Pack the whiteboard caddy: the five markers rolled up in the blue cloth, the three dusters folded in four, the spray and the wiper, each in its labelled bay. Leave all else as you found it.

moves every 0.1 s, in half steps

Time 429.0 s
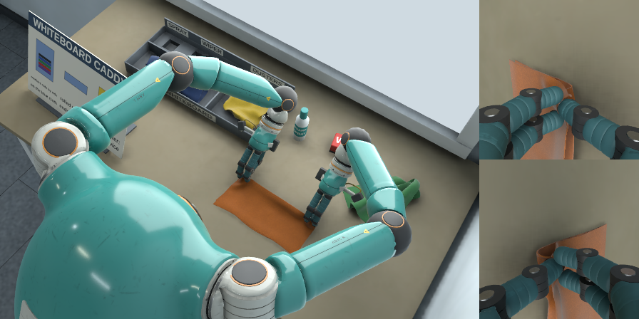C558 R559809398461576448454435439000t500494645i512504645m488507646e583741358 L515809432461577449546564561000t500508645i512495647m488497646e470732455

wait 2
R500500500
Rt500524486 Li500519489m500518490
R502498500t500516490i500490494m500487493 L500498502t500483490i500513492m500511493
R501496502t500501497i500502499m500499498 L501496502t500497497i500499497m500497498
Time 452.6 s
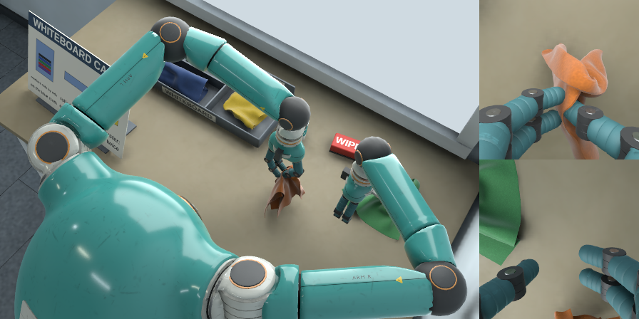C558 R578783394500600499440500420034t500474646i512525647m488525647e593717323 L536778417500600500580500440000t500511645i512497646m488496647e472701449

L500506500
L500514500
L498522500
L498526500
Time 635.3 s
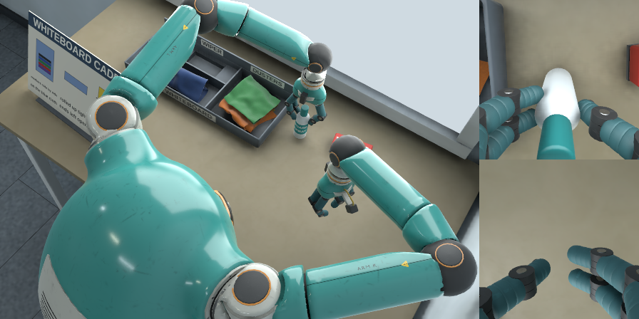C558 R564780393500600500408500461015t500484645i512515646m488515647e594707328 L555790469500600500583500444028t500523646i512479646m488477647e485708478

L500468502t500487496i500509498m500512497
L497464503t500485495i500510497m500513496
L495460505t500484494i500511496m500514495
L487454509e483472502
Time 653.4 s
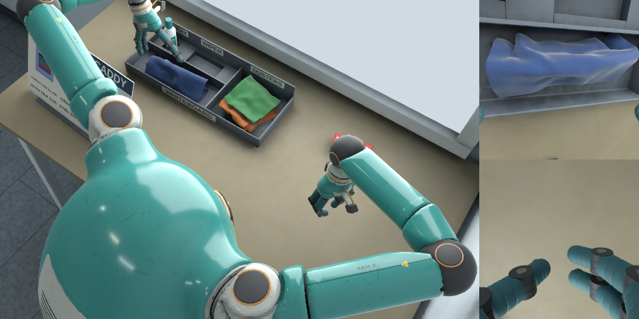C558 R564780393500600500408500461015t500484645i512515646m488515647e594707328 L453785520526595481579468448126t500575645i512426646m488426646e397705474

L554472472508500508500
L561474468508500510500
L566478467506498510500
L569484463506498508500
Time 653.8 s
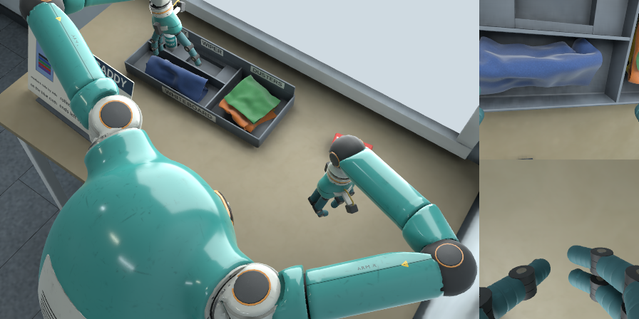C558 R564780393500600500408500461015t500484645i512515646m488515647e594707328 L466780513519597487582477447126t500575645i512426646m488426646e399704475

L571492464506498508500
L575498463506496508500
L579498462507496506500
L584498459507496506500e557496526
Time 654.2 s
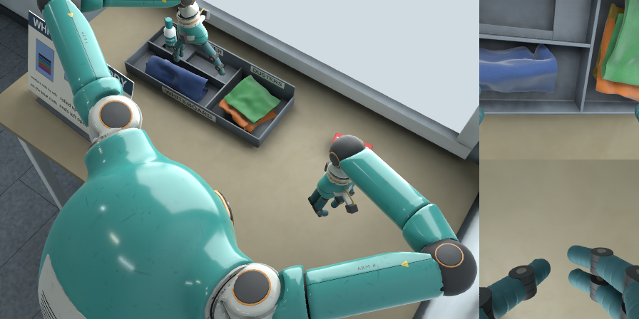C558 R564780393500600500408500461015t500484645i512515646m488515647e594707328 L483779505514599493584485448126t500575645i512426646m488426646e407704480

L584498459507496506500e568490527
L589498458507496506500e578492527
L587502457506496508500
L589500458506496508500
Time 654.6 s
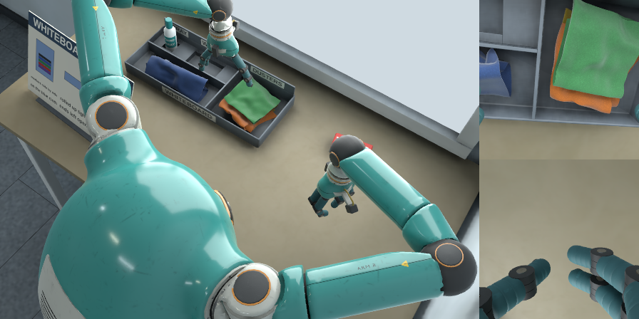C558 R564780393500600500408500461015t500484645i512515646m488515647e594707328 L503779496508600498586492450126t500575645i512426646m488426646e424703486

L591498458507496506500
L591498458507496506500
L591500458505496505500e603494501
L591500458505496503500e605492493
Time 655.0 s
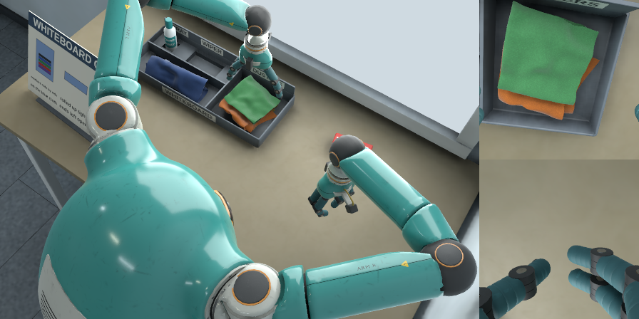C558 R564781393500600500408500461015t500484645i512515646m488515647e594707328 L523779487503600503588498453126t500575645i512426646m488426646e446702488

L588502460505496503500e600498488
L591502458e597502483
L593506457502498499500
L593504459502496499500
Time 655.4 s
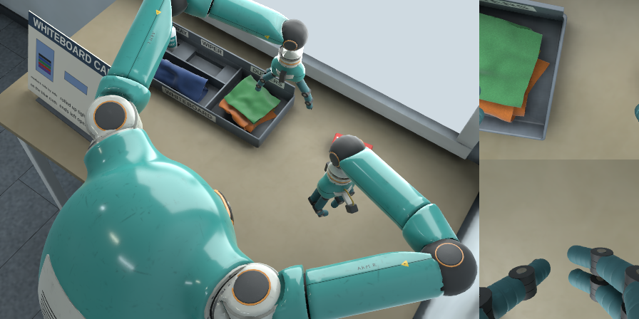C558 R564780393500600500408500461015t500484645i512515646m488515647e594707328 L543779478502600506589501455126t500575645i512426646m488426646e468702485

L595508457500496498500
L595508457500496498500
L591510458502498499500
L586512461502498499500
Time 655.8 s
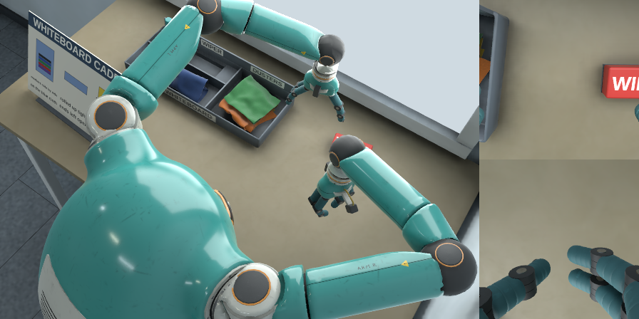C558 R564780393500600500408500461015t500484645i512515646m488515647e594707328 L564781469502600506590501457126t500575645i512426646m488426646e488707476

L579512464503496497500
L572512468
L565514471502498499500
L556516475
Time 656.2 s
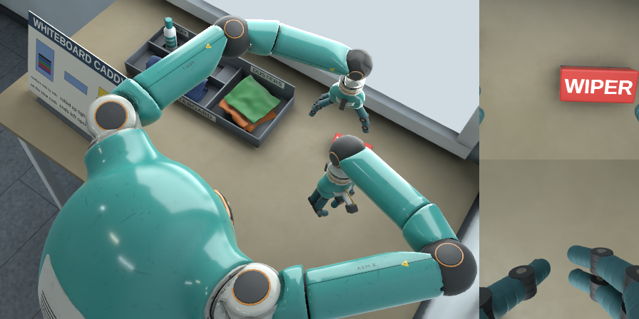C558 R564780393500600500408500461015t500484645i512515646m488515647e594707328 L579784462503600508591501459126t500575645i512426646m488426646e503712464

L549520477500498498500
L544524480500498498500
L540526481500498498500
L528522486
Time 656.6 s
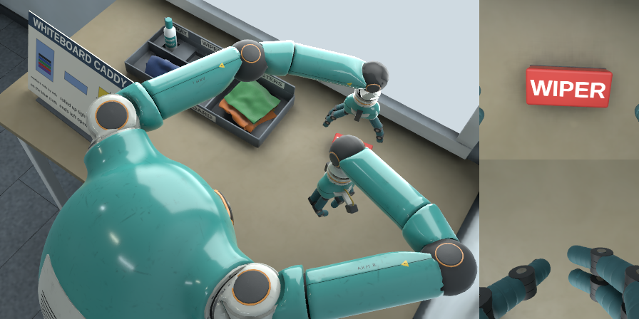C558 R564780393500600500408500461015t500484645i512515646m488515647e594707328 L589789458503600507592500461126t500575645i512426646m488426646e512719453

L516518492
L509510496
hold
hold
hold
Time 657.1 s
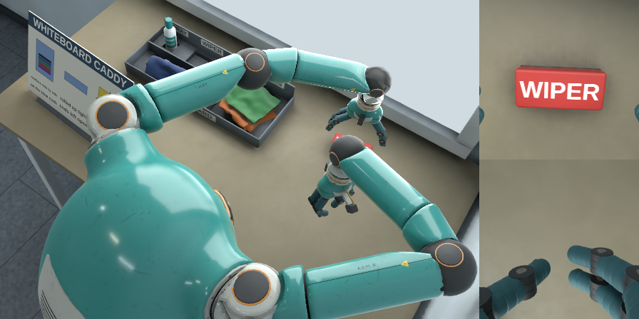C558 R564780393500600500408500461015t500484645i512515646m488515647e594707328 L590791457504600508592500461126t500575645i512426646m488426646e514722449

L500508500500498500500
L502518500
L502528499
L502534499500498500500
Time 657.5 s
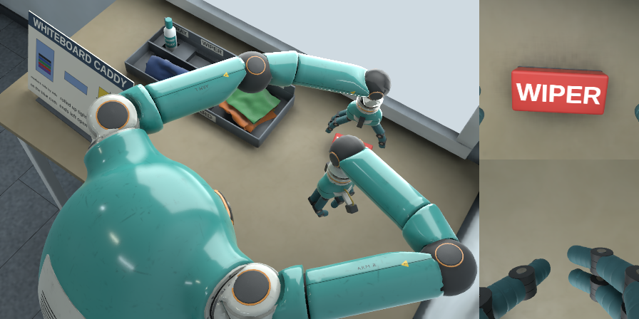C558 R564780393500600500408500461015t500484645i512515646m488515647e594707328 L590795457503600508592500462126t500575645i512426646m488426646e515724448

L502534500
L500530498
L500526500
L500524500
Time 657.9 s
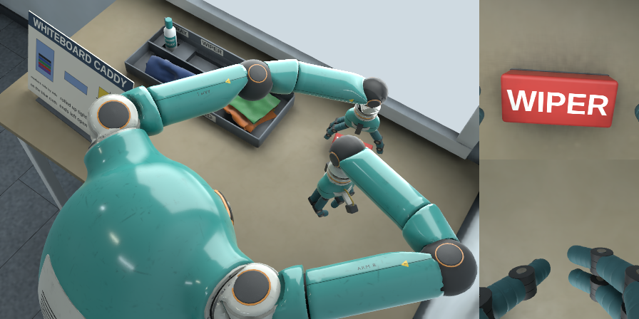C558 R564780393500600500408500461015t500484645i512515646m488515647e594707328 L591802457503600508593500462126t500575645i512426646m488426646e516729446

L500520500
L500518500
L500514500
L500508500
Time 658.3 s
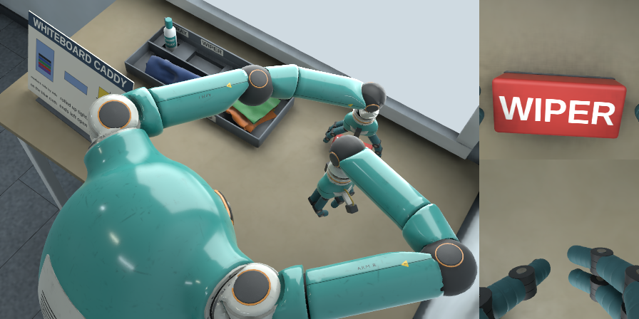C558 R564780393500600500408500461015t500484645i512515646m488515647e594707328 L591806457503600508593500462126t500575645i512426646m488426646e516732445

hold
hold
hold
Lt500490500i500509500m500509500
Lt500487500i500513500m500513500
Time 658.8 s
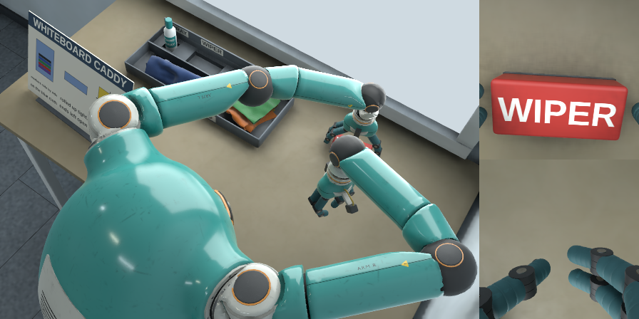C558 R564780393500600500408500461015t500484645i512515646m488515647e594707328 L591806457503600508593500462121t500569646i512431647m488432647e516732445

Lt500488500i500512500m500512500
Lt500491500i500505500m500505500
Lt500501501i500501500m500501500
Lt500499502i500505501m500505501
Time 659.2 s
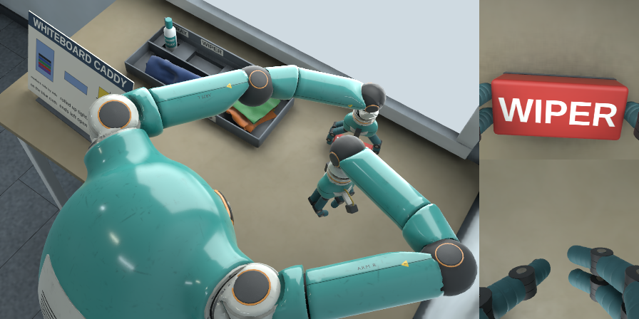C558 R564780393500600500408500461015t500484645i512515646m488515647e594707328 L591806457503600508593500462109t500564646i512438646m488438646e516732445

Lt500492503i500510502m500511502
Lt500485503i500513502m500513502
Li500511502
Lt500483502i500513501m500514501
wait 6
L500500500
L500496500
L500488500
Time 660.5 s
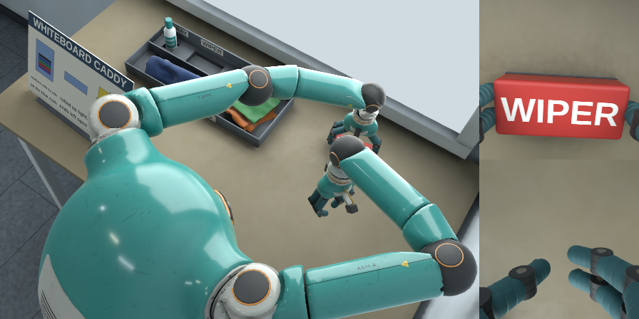C558 R564780393500600500408500461015t500484645i512515646m488515647e594707328 L591806457503600508593500462106t500563646i512441647m488440647e516732445

L498480501
L496472501
L494464501
L489454501
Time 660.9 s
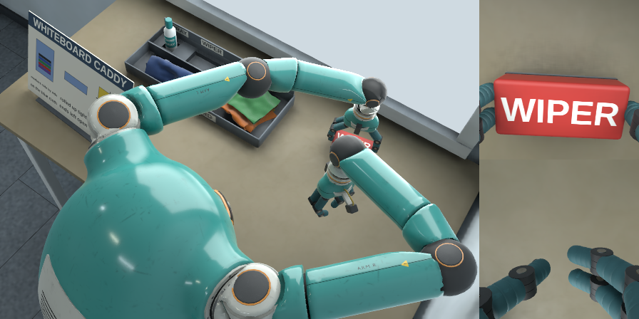C558 R564780393500600500408500461015t500484645i512515646m488515647e594707328 L590800457503600508593500462106t500563646i512441647m488440647e515727448

L484450504
L477454511500502502500e477454534
L467460517500504502500
L453464525500504500500
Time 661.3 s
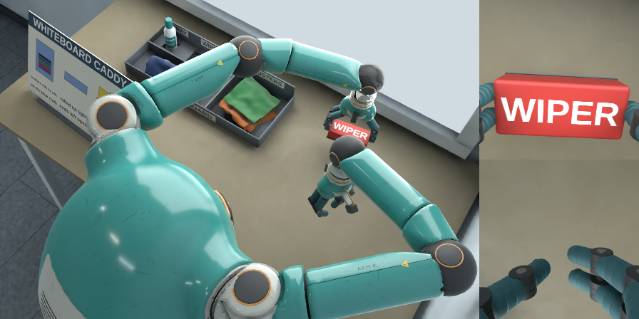C558 R564781393500600500408500461015t500484645i512515646m488515647e594707328 L585790459503600508592500461106t500563646i512441647m488440647e510717456

L439466532500504500500
L428470540500506502500
L425474545500506502500
L424482547498506500500
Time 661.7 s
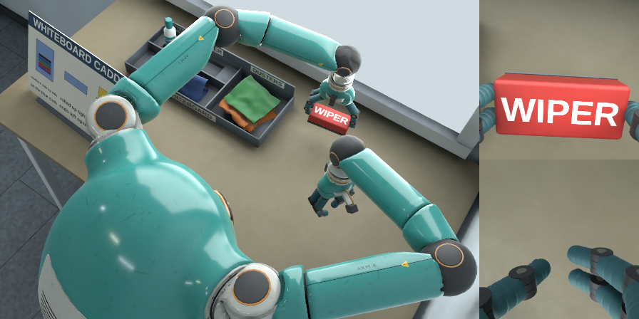C558 R564780393500600500408500461015t500484645i512515646m488515647e594707328 L570783467504600508590500457106t500563646i512441647m488440647e496709471

L426490548
L426494550500504502500
L425496552500504502500
L423496555500504502500
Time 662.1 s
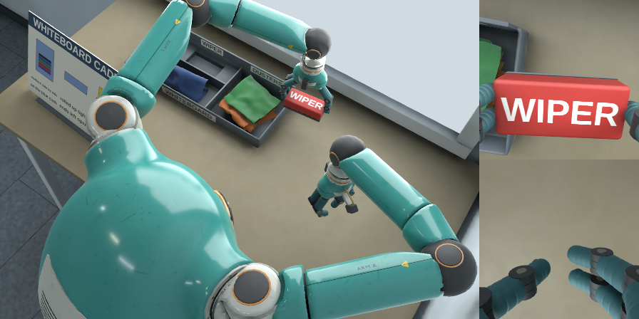C558 R564780393500600500408500461015t500484645i512515646m488515647e594707328 L553782478504600508589500454106t500563646i512441647m488440647e479705481

L420496558500504502500e421484530
L418496558500504500500
L418496558500504500500
L420498558500504500500
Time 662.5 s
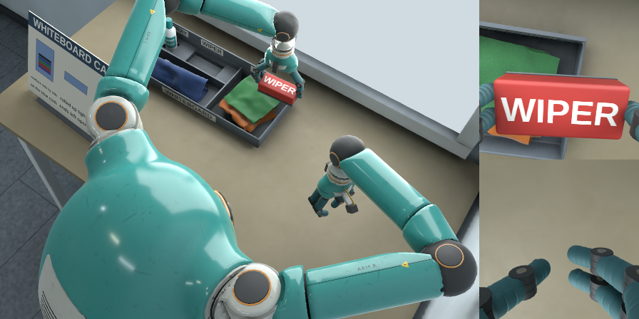C558 R564780393500600500408500461015t500484645i512515646m488515647e594707328 L535781491505600508588500452106t500563646i512441647m488440647e461703487

L422498557500504502500
L427498554500504502500
R500500500 L429498553500504500500
L434500552500504500500e442496500
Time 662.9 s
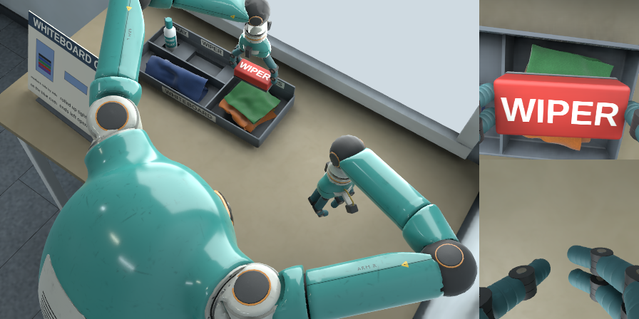C558 R564780393500600500408500461015t500484645i512515646m488515647e594707328 L518781503505600507586500449106t500563646i512441647m488440647e444704489

L436500550500504500500
L441500547
L439504547500502502500
L443502548t500485501i500513501
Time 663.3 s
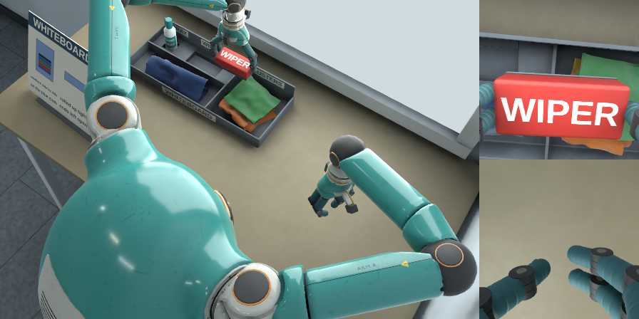C558 R564780393500600500408500461015t500484645i512515646m488515647e594707328 L504781514505600507585500447106t500563646i512441647m488440647e433704488

L445502546500502500500
L448504543502504500500
L451504541
L458504537500502500500
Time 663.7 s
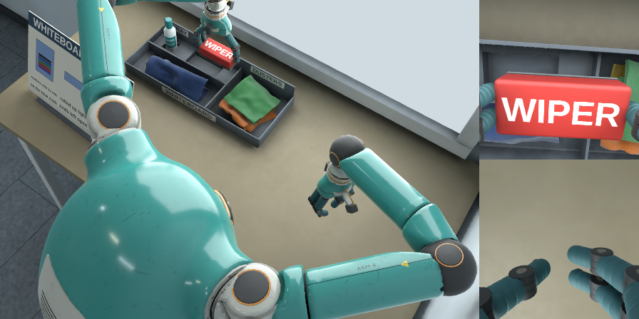C558 R564780394500600500408500461015t500484645i512515646m488515647e594707328 L493782523505600507583500445106t500564646i512441647m488441647e425705487

L463506534500502500500
L468510529500502500500
L473514524
L476516523
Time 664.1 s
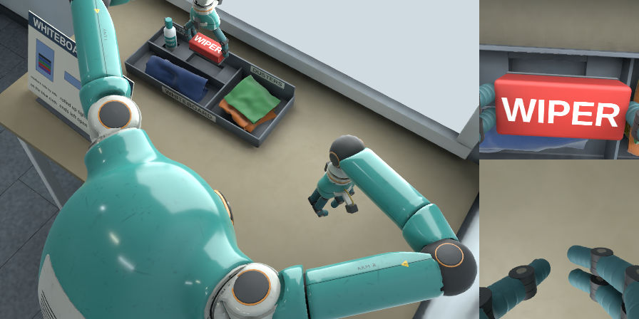C558 R564780394500600500408500461015t500484645i512515646m488515647e594707328 L485784530505600507583500444106t500564646i512441647m488441647e422706487

L479520519
L485518513
L492514508
hold
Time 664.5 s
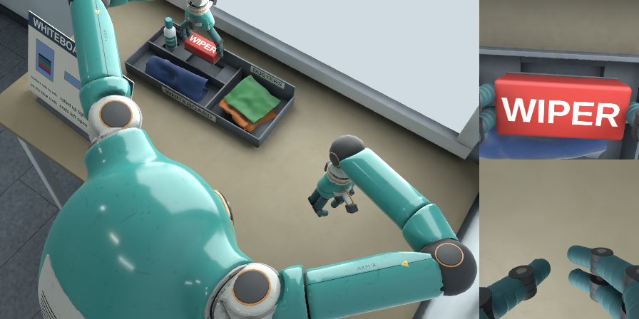C558 R564780394500600500408500461015t500484645i512515646m488515647e594707328 L482788533505600507583500444106t500564646i512441647m488441647e422707487

hold
hold
L500506500
L502516499
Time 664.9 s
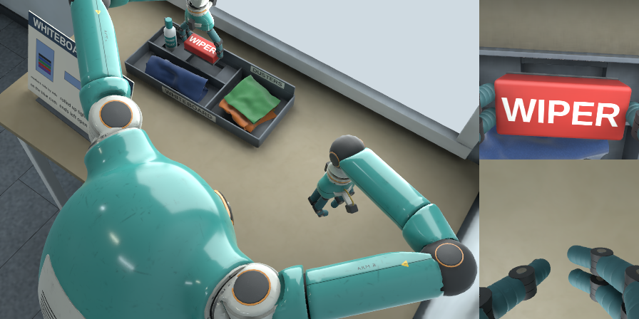C558 R564780394500600500408500461015t500484645i512515646m488515647e594707328 L482789533505600507583500444106t500564646i512441647m488441647e422707487

L504524499
L502526499e512500503
L500526498
L502524500
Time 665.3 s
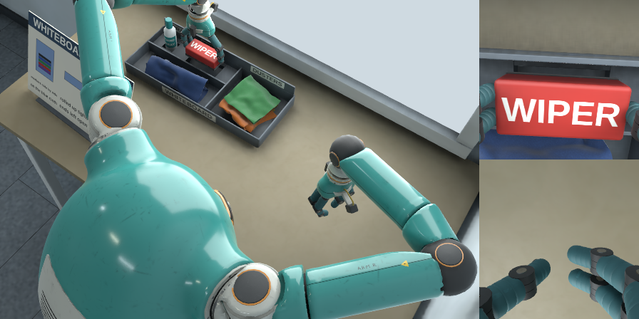C558 R564780394500600500408500461015t500484645i512515646m488515647e594707328 L483795533505600507583500444106t500564646i512441647m488441647e424708488

L500526500
L500520500
L500514500
L500510500
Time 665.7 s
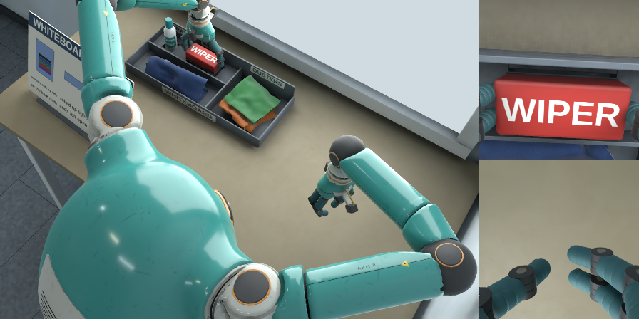C558 R564780394500600500408500461015t500484645i512515646m488515647e594707328 L482799533505600507583500444106t500564646i512441647m488441647e425710488

hold
hold
L500500500
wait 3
L500502500
L500506500
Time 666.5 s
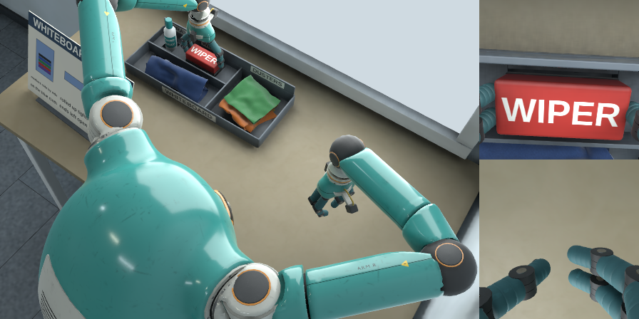C558 R564780394500600500408500461015t500484645i512515646m488515647e594707328 L482800533505600507583500444106t500564646i512441647m488441647e426710488

L500508500
L500508500
L500508500
L500508500
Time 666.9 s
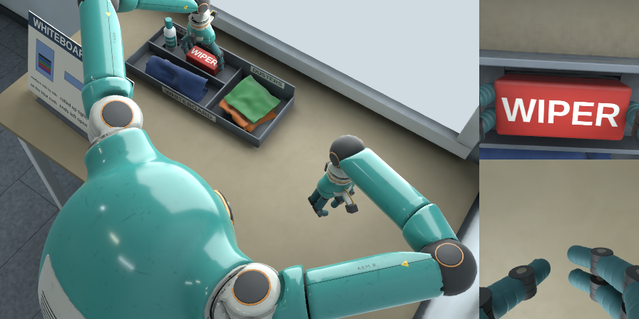C558 R564780394500600500408500461015t500484645i512515646m488515647e594707328 L483802533505600507583500444106t500564646i512441647m488441647e426711489

L500508500
L500506498
L500506498
L500508500
